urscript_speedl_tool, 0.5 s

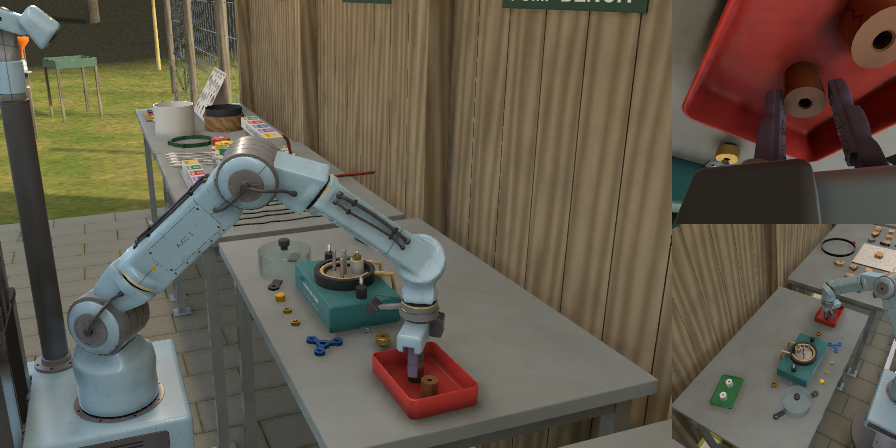R 138 636 1104, 0 100 0, -33 0 -94, 32. Base. Camera 671, 0 32 95, 100 1 0

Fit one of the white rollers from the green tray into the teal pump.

speedl(in_tool([0.001, -0.007, -0.021, 0.00, 0.00, 0.00]), a=5)
rq_move(127)
set_base([0.000, 0.000, 0.000])
